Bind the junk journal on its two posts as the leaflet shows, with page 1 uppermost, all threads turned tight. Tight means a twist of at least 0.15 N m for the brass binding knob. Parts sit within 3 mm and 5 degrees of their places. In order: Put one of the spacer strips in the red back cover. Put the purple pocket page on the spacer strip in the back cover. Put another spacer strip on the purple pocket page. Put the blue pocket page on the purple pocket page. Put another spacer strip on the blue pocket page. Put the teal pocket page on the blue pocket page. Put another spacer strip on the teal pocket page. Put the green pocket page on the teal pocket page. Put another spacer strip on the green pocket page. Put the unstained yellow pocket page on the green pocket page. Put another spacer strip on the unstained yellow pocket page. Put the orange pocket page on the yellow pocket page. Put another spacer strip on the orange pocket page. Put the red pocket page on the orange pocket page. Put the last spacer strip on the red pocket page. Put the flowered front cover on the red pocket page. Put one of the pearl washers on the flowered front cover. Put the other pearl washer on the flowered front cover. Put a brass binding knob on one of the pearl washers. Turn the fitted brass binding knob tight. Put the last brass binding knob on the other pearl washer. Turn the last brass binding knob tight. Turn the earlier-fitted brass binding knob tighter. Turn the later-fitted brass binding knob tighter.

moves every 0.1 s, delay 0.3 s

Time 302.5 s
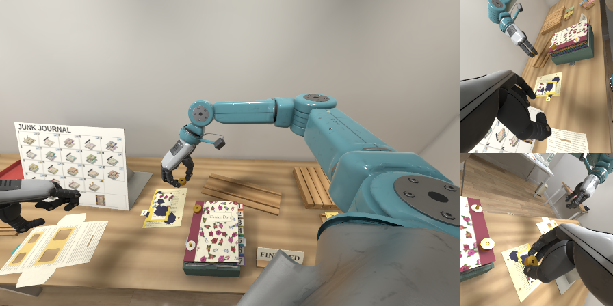C540 R462596331500600501420500441017t515529624i524561625m506561625e550546343 L399587298500600500427500432020t517478606i517429608m506457574e386550214 E457540

R513496453500469499500
R513498454499470500500e477501499
R512503460499474500500e480501499
R510511469499480500500
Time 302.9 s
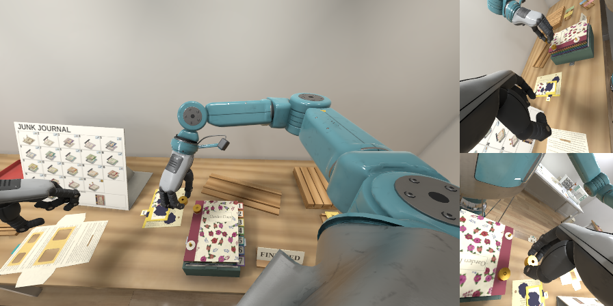C540 R468592311500600501455500411017t515529624i524561625m506561625e546546344 L400587298500600500427500432020t517478606i517429608m506457574e386550214 E457540

R506517480499487499500
R502518492500494499500
R500513498
R500506500
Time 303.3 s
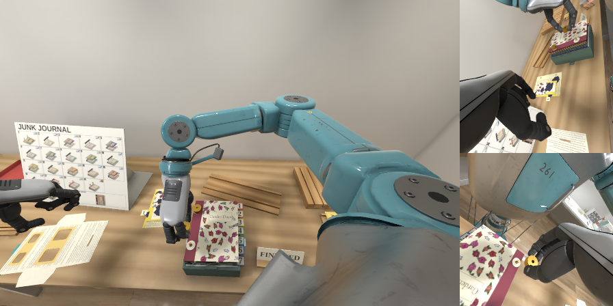C540 R473594294499600500492500400017t515529624i524561625m506561625e538547343 L399587298500600500427500432020t517478606i517429608m506457574e386550215 E457540

hold
hold
hold
R500504500
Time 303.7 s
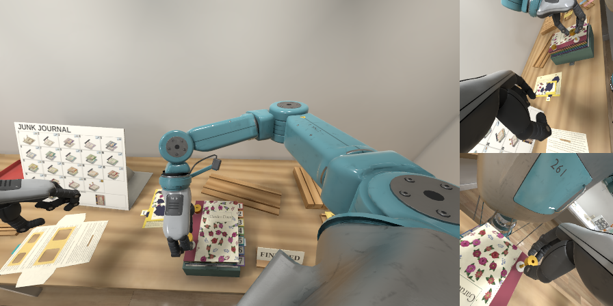C540 R473600291500600500497500400017t515529624i524561625m506561625e536550343 L399587298500600500427500432020t517478606i517429608m506457574e386550214 E457540

R501509500
R501511500
R501509500
R500505499
hold
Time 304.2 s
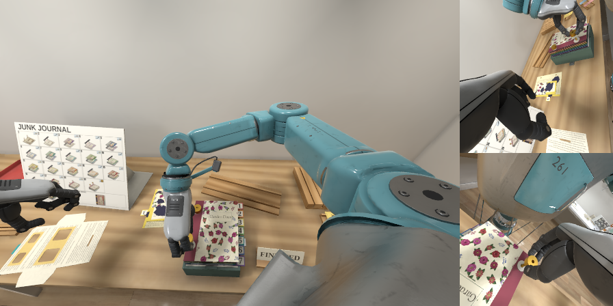C540 R474602291500600500497500400017t515529624i524561625m506561625e536551343 L399587298500600500427500432020t517478606i517429608m506457574e386550214 E457540

hold
R500500500
hold
hold
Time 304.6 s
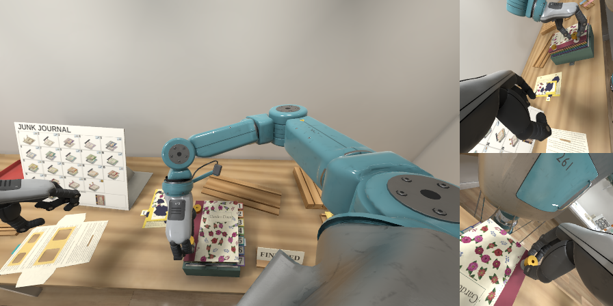C540 R474604291500600500497500400017t515529624i524561625m506561625e536553342 L399587298500600500427500432020t517478606i517429608m506457574e386550214 E457540

R500501500
R500503500
R500503500499499500500
R501502500
R501501500500500500500
R500501501
R499500501
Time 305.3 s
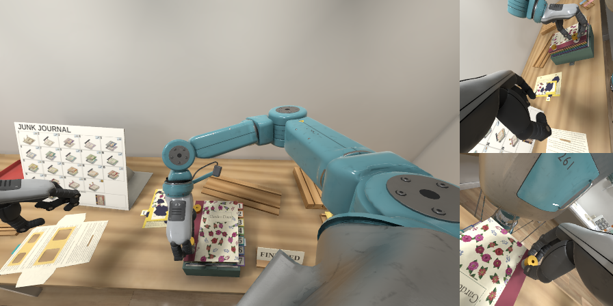C540 R474605291500600499498499400017t515529624i524561625m506561625e536553342 L399587298500600500427500432020t517478606i517429608m506457574e386550214 E457540

R499500500
R499501499
R500501499
hold
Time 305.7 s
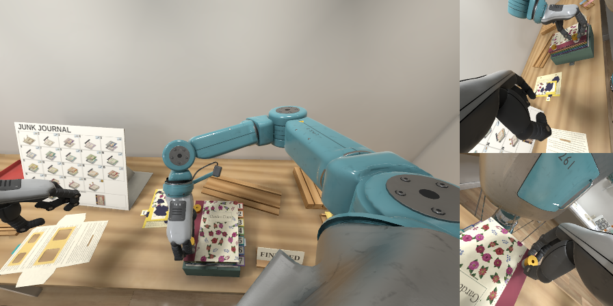C540 R474605291500600500497500400017t515529624i524561625m506561625e536554342 L399587298500600500427500432020t517478606i517429608m506457574e386550214 E457540

hold
Rt500511497i499494498m501495498
R500500501
hold
R500500500t500513497m499494498
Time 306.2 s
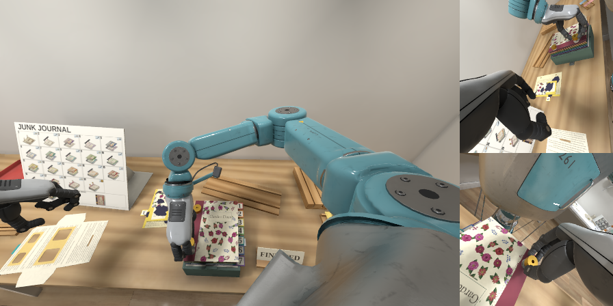C540 R474606291500600500497500400017t515529624i524561625m506561625e536554342 L399587298500600500427500432020t517478606i517429608m506457574e386550214 E457540

Rt501516496i498492498m499493497
R500501500m499492497
hold
R500501500500502501500
